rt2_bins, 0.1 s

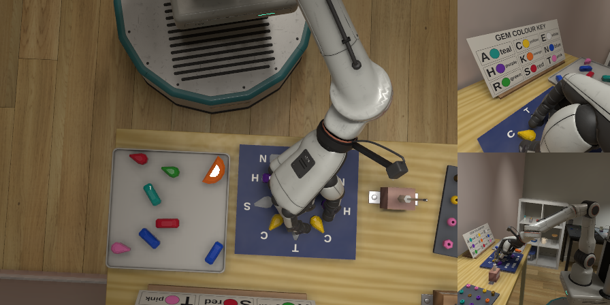R 660 107 34, 51 21 -83, 33 -94 -3, 12, tips 22 42 177, 22 90 178, 9 61 100, -14 57 89, -31 56 81. Base. Camera 579 -42 1011, -7 1 -100, 15 99 0

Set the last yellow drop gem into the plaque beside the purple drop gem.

0 128 128 129 128 128 128 229 128 128 127 128 128 128 128 127 129 128 128 129 128 128 128 128 128 128
